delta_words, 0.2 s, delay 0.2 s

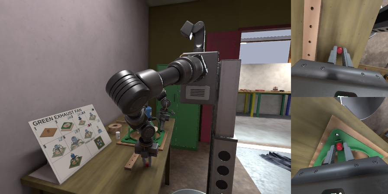R 123 409 1083, -19 98 -11, 50 0 -87, 27. L 12 442 664, 5 98 21, 96 0 -26, 17. Base. Camera 459, 0 14 99, 100 0 0

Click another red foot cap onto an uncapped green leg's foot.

R right 3 up 11 away 1 tipaway 0 L up 11 away 1 tipaway 0 close 17 B500500500
